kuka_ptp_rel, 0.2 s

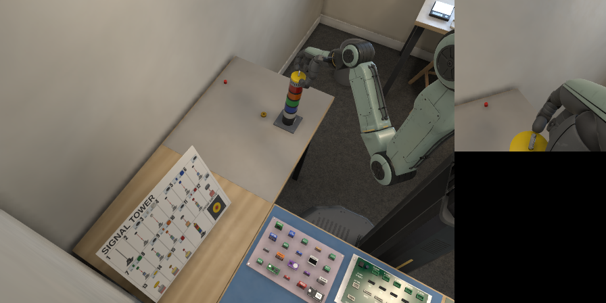R joints 45 -6 129 14 -82 21, 457 -241 267, 34 26 -90, 59 -81 -1, 29, tips 22 23 130, 23 88 131, 8 54 76, -13 52 67. Torso joints 789. Base. Camera 264 647 1178, 25 -46 -85, -88 -47 -1

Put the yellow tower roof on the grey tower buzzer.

PTP_REL {A1 0.79, A2 0.17, A3 0.86, A4 0.24, A5 -1.06, A6 -0.21}
GRIP(32.4)
SET_thumb({thumb_x 0.0, thumb_y -2.9, thumb_z 1.0})
SET_index({index_x -0.2, index_y 2.6, index_z 0.0})
